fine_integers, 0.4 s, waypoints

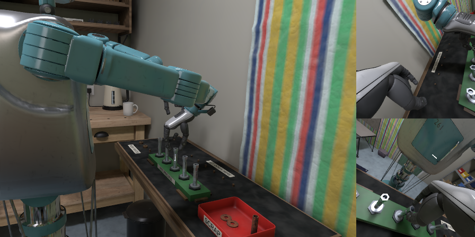R 430 10 119, 1 0 -100, -96 27 -1, 13, tips 15 27 124, 15 66 126, 6 44 74. L 522 219 204, 0 0 -100, -86 51 0, 25, tips 15 -19 124, 15 -74 126, 6 -44 74. Base. Camera 37 -815 422, 43 88 -21, 90 -43 4
43001,1044,11948,-18902,25022,-49,1313,1456,2685,12432,1518,6646,12584,648,4350,7411,52247,21925,20419,15573,-27275,-29,2475,1492,-1911,12426,1525,-7414,12568,635,-4358,7402,0,0,0

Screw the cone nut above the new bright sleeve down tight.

43028,972,11940,-18777,25109,-64,122,1464,3403,12437,1625,5466,12602,642,4353,7373,52251,21899,20429,15574,-27276,-31,2408,1544,-1896,12420,1523,-7403,12565,633,-4366,7422,0,10,0
